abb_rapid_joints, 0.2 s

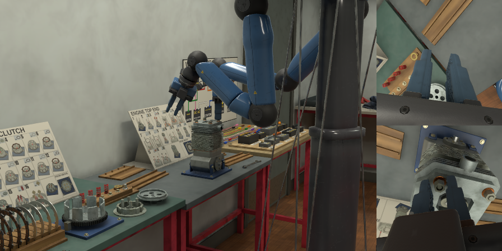R joints -34 36 69 0 -105 154, 544 99 1035, 0 0 -100, -87 49 0, 21. L joints 31 -14 143 0 -98 126, 364 390 1101, 44 27 -85, -28 -86 -42, 22. Torso joints 817. Base. Camera -1344 1064 1349, 90 -39 -17, -40 -92 0
T_ROB_R: MoveAbsJ [-34.2,36.1,69.2,-0.2,-105.1,153.7], vmax, fine, tool0;
T_ROB_R: g_MoveTo 21.3;
T_ROB_L: MoveAbsJ [31.5,-14.3,143.3,-0.1,-97.7,126.3], vmax, fine, tool0;
T_ROB_L: g_MoveTo 22.3;
Set_torso [817.3];
Set_base [0.0,0.0,0.0];

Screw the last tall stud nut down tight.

T_ROB_R: MoveAbsJ [-34.1,35.9,69.3,-0.2,-105.0,146.6], vmax, fine, tool0;
T_ROB_R: g_MoveTo 27.5;
Set_base [0.1,0.0,0.0];
